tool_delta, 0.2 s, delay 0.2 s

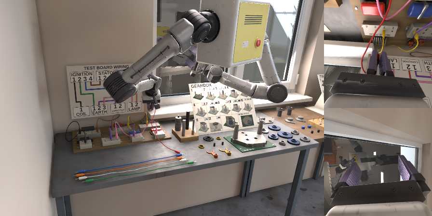R 165 226 1447, -75 -48 46, 10 -76 -64, 94. L -53 493 1341, -7 92 40, -98 0 -18, 9. Base. Camera 1411, 1 35 94, 100 -3 0

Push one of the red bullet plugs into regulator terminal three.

R500500499 L525484569491481484491 B500500500
